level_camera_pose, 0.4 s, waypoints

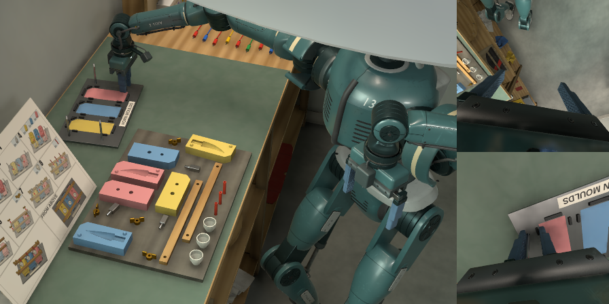R -273 1313 1778, -1 100 -2, -27 -2 -96, 26. L 312 992 975, 0 100 0, 59 0 -81, 110. Base. Camera 1336, 2 66 75, 100 -4 0
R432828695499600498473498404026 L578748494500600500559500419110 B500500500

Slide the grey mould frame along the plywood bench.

R438828705500600500465500406000
